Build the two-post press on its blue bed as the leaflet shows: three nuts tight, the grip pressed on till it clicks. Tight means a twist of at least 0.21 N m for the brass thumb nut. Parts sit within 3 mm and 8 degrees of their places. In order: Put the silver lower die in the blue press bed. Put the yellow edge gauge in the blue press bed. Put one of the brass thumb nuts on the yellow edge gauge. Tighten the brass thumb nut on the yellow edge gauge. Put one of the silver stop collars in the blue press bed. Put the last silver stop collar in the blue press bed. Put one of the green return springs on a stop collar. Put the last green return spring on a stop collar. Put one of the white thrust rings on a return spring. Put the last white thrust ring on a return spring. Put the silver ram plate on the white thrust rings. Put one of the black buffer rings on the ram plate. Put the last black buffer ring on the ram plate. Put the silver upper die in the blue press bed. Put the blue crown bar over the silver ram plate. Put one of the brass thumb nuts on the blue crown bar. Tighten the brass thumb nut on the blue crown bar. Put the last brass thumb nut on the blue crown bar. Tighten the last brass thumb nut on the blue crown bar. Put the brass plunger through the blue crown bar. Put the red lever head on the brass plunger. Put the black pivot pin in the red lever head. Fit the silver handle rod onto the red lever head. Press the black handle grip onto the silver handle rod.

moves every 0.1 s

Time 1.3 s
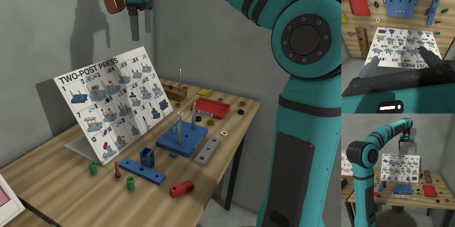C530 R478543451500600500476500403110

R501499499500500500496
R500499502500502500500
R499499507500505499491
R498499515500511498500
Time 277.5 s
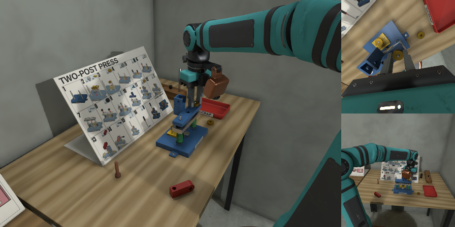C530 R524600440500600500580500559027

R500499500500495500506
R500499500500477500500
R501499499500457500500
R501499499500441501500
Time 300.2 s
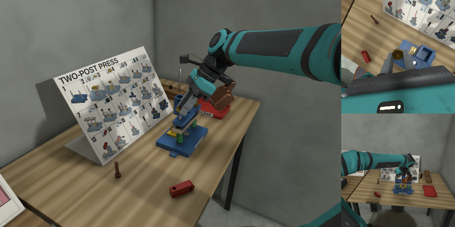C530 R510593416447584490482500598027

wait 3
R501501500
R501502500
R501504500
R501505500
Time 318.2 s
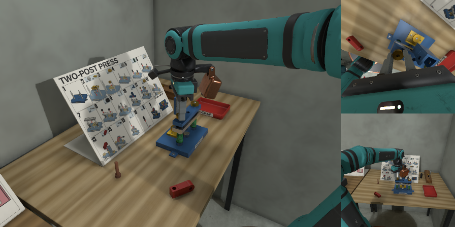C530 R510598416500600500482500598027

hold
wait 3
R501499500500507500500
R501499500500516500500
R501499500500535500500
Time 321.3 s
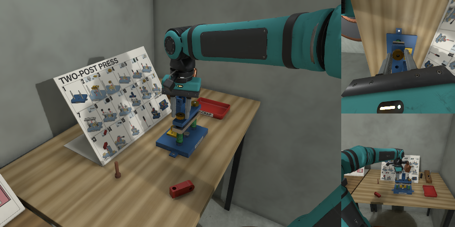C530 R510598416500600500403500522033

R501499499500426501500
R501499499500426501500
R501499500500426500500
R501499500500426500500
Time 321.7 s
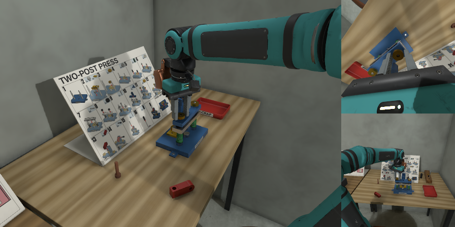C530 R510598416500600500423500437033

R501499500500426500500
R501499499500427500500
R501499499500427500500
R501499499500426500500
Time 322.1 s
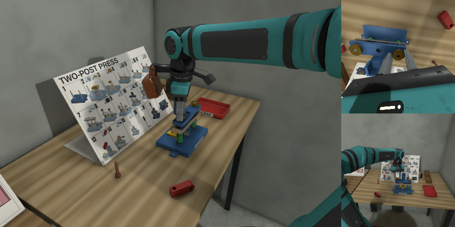C530 R510598416500600500492500400033

R501499500500426500500
R501499500499426500500
R501499500499426500500
R500499499499426500500
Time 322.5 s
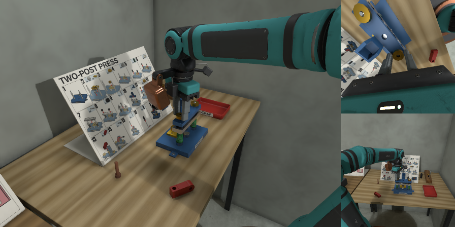C530 R510598416500600500566500425033

R500499499500430500486
R500499499500449500500
R501499500500476500500
R501499500500513500500
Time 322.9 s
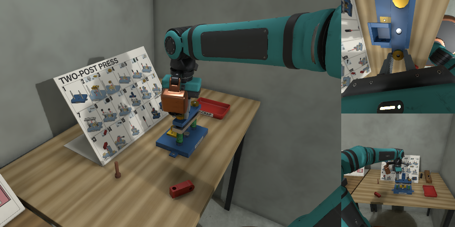C530 R510598416500600500597500477028

R501500500500543500500
R501500500500563500500
R501500500500572500500
R501500500500575500500
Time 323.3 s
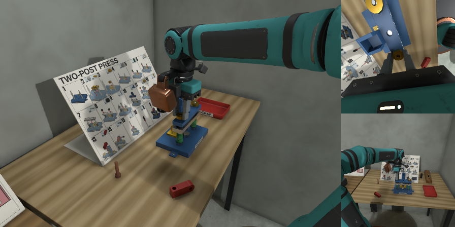C530 R510598416500600500572500430028

R501500500500576500500
R501500500500576500500
R501500500500576500500
R501500500500576500500
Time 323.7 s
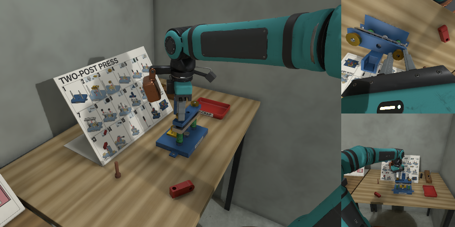C530 R510598416500600500507500400028

R501500500500576500500
R501500500500576500500
R501500500500576500500
R501500500500576500500
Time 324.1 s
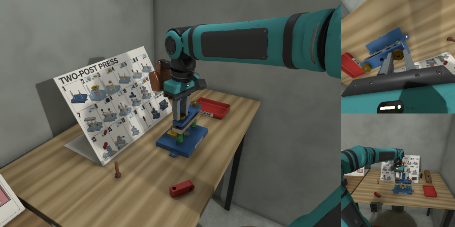C530 R510598416500600500424500435028

R501499500500576500500
R501499500500576500500
R501499500500576499500
R501500500500576499500
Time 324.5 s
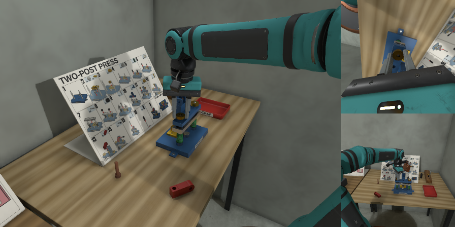C530 R510598416500600500401500512028

R501500500500576500500
R501500500500576500500
R501500500500575500500
R501500500500575500500
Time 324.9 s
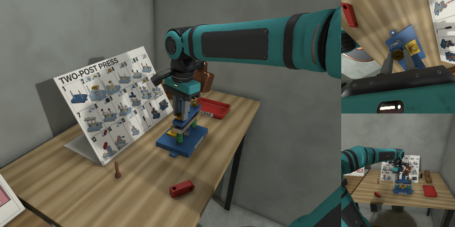C530 R510598416499600500441500581028

R501500500500576500500
R501499500500576500500
R501499500499572500500
R501499500499553500500
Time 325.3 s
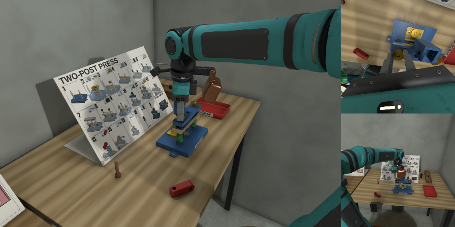C530 R510598416500600500519500598028

hold
R501499500500513500500
R501499500500504500500
hold
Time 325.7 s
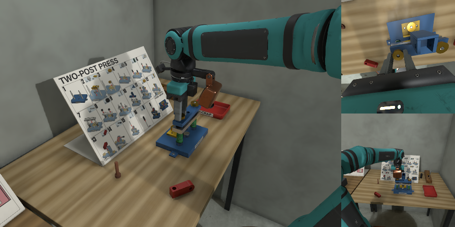C530 R510598416500600500545500589028

hold
R501499500500499500515
R501499500500494500505
R501499500500475500500
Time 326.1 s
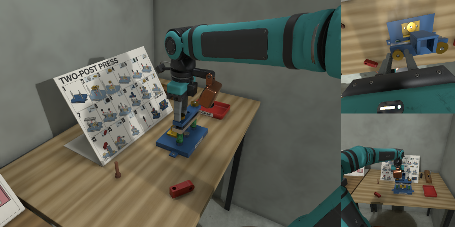C530 R510598416500600500542500591033

R501499499500453500500
R501499499500436500500
R500499499500428500500
R500499499500426500500
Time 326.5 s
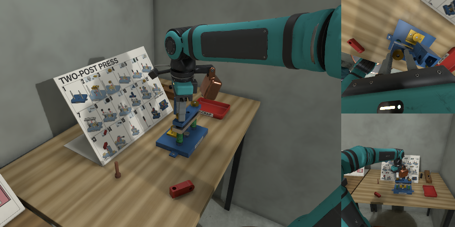C530 R510598416500600500478500598033

R500499499500425500500
R501499499500425500500
R501499500500425500500
R501499500500425501500
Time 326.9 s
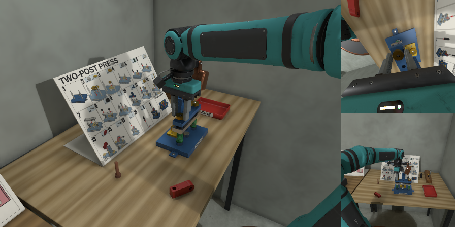C530 R510598416501600499414501551033

R501499500500425501500
R501499499500425501500
R501499499501425501500
R501499499501425501500
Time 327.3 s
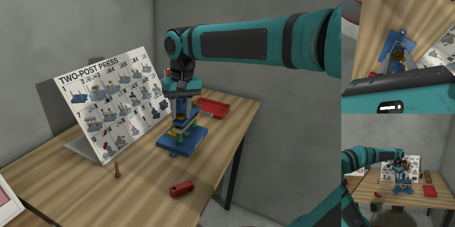C530 R510598416500600500404500471033

R501499500500425501500
R501499500500425500500
R501499500500425500500
R501499499500425500500
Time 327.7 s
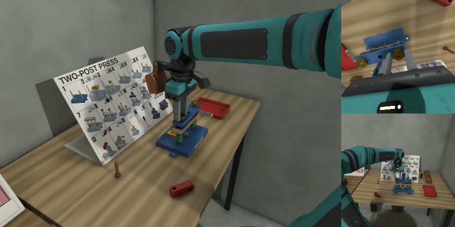C530 R510598416500600500456500410033

R501499499500425500500
R501499499500425500500
R501499500500425500500
R501499500500425500500
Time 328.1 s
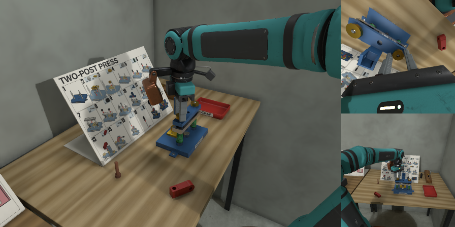C530 R510598416500600500535500406033

R501499500500425500500
R501499499500425500500
R501499499499429500486
R501499499499448500500
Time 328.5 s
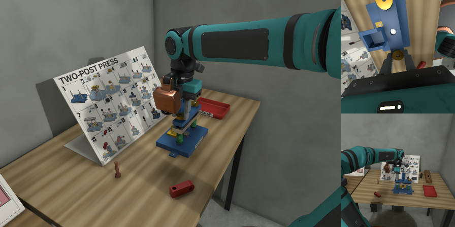C530 R510598416500600500592500460029

R500499500500475500500
R501499500500512500500
R501499500500543500500
R501500500500563500500
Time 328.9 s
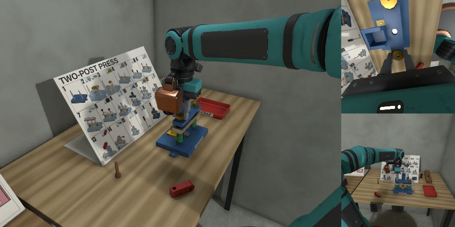C530 R510598416500600500587500450027

R501500499500572500500
R501500499500574500490
R500500499500574500500
R500500499500575500500
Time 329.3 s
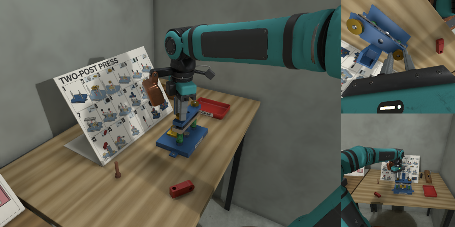C530 R510598416500600500534500406027

R500500500500575500500
R500500500500575500500
R500500500500575500500
R500500500500575500500
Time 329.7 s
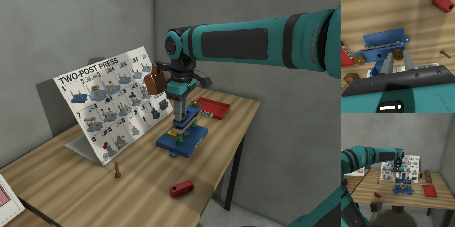C530 R510598416500600500446500416027

R501500500500575500500
R501500500500575500500
R501500500500575500500
R501500500500576500500
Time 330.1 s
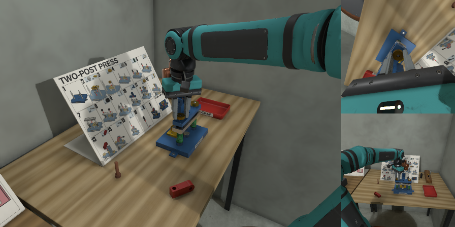C530 R510599416500600500402500482027

R501500500500576500500
R501500500500575500500
R501500500500575500500
R501500500500575500500
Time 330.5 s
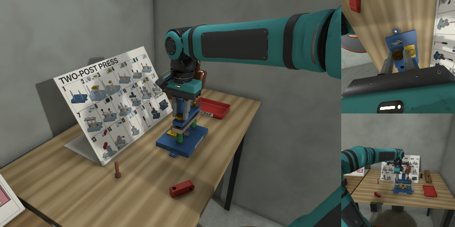C530 R510599416500600500420500560027

R501500500500575500500
R501500500500575500500
R501500500500575500500
R501500500500575500500
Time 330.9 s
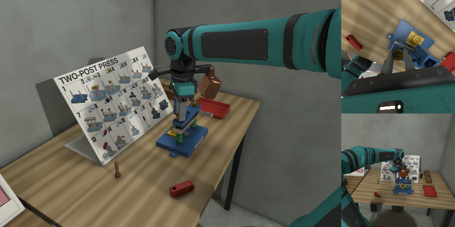C530 R510599416500600500489500599027

R501500500499572500500
R501500500499553500500
hold
R501499500500512500500
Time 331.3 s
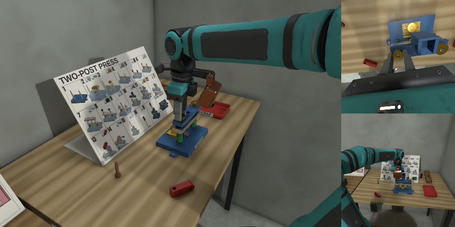C530 R510599416500600500542500591027

hold
hold
hold
R501499499500499500515
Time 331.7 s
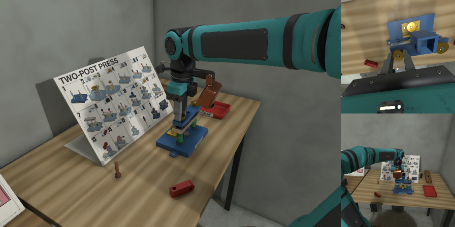C530 R510599416500600500545500590029

R501499499500495500506
R501499499500476500500
R501499500500454500500
R501499500500436500500
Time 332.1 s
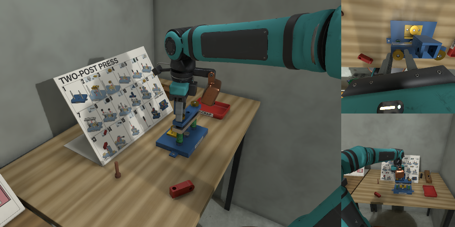C530 R510599416500600500518500598033

R501499500500428500500
R501499499500426500500
R501499499500425500500
R501499499500425500500
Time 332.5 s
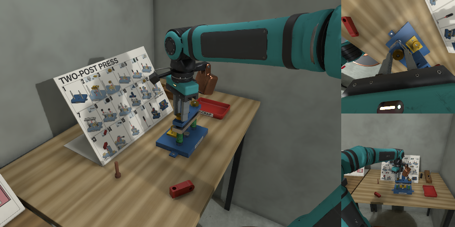C530 R510599416500600500441500581033

R500499500500425500500
R500499500500425501500
R501499500500425501500
R501499499500425501500
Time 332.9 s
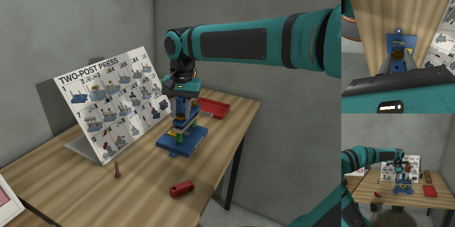C530 R510599416500600499401500512033

R501499499501425501500
R501499499501425501500
R501499499500425500500
R501499499500425500500
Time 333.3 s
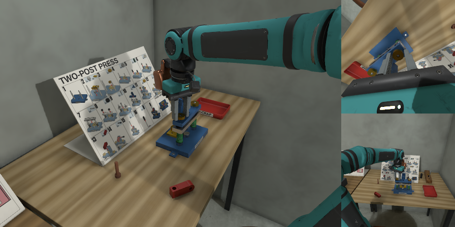C530 R510599416500600500417500444033

R501499500500424500500
R501499500500424500500
R501499500500425500500
R501499499500425500500
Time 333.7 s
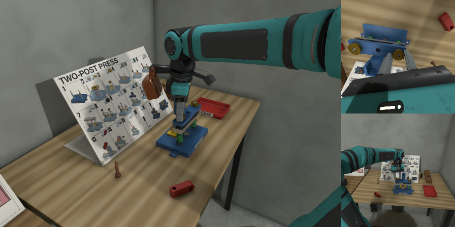C530 R510599416500600500495500400033

R501499499500425500500
R501499499500425500500
R501499500499425500500
R501499500499425500500
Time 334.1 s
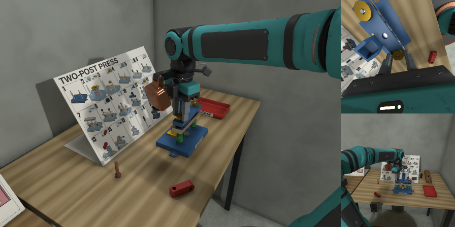C530 R510599416500600501562500422033

R500499500499429500486
R500499500500448500500
R501499499500475500500
R501499499500512500500
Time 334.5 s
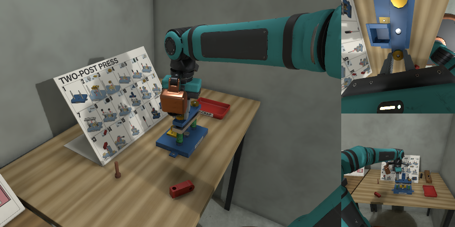C530 R510599416500600500596500473027

R501500499500543500500
R501500499500563500500
R501500499500571500500
R501500499500574500500
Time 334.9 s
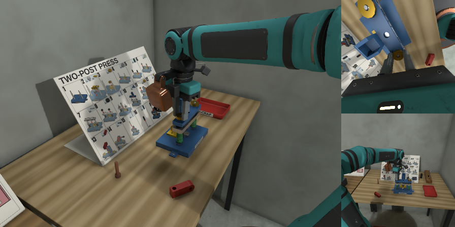C530 R510599416500600500561500421027

R501500500500575500500
R501500500500575500500
R501500500500575500500
R500500500500575500500
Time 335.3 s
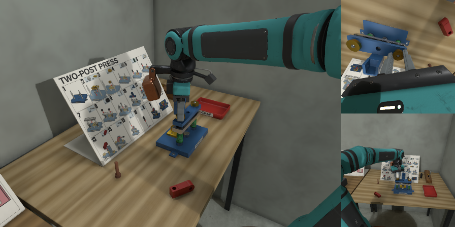C530 R510599416500600500484500401027

R500500500500575500500
R500500500500575500500
R501500500500575500500
R501500500500576500500
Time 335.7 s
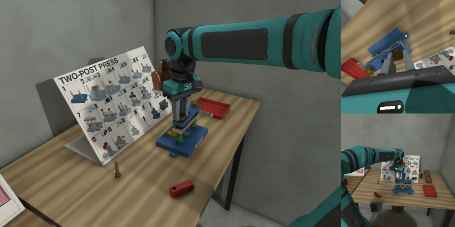C530 R510599416500600500417500444027

R501499500500576500500
R501499500500575500500
R501499500500575500500
R501499500500575500500
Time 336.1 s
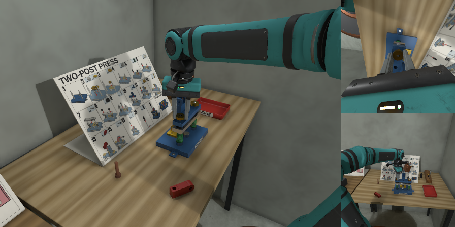C530 R510599416500600500403500523027

R501500500500575500500
R501500500500575500500
R501500500500575500500
R501499500500576500500
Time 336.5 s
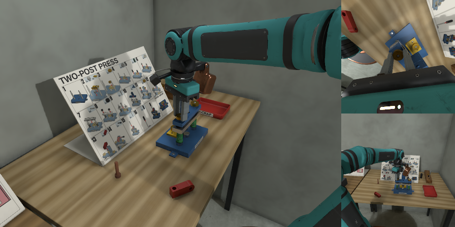C530 R510599416500600500450500587027

R501499500500576500500
R501499500500575500500
R501499500500571500500
R501499500500552500500
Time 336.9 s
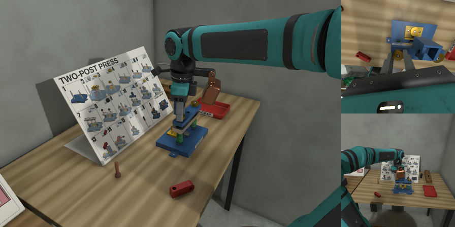C530 R510599416500600500528500596027

R501499500500530500500
hold
R501499500500504500500
hold
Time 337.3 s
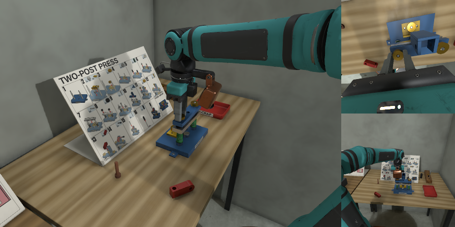C530 R510599416500600500544500590027

hold
R501499500500499500514
R501499500500495500506
R501499499500476500500
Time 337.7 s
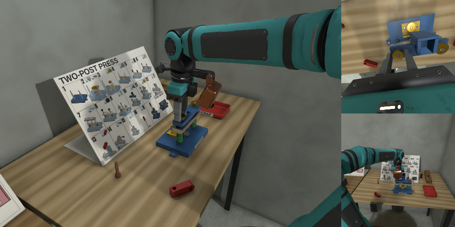C530 R510599416500600500543500590033

R501499499500454500500
R501499499500436500500
R501499499500428500500
R501499500500426500500
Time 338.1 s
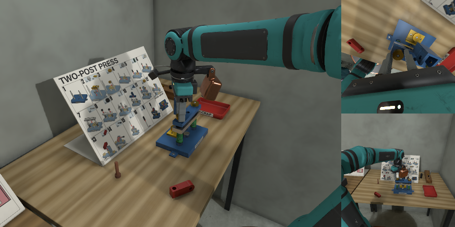C530 R510599416500600500478500598033

R501499499500425500500
R501499500500425500500
R500499499500425500500
R500499500500425501500
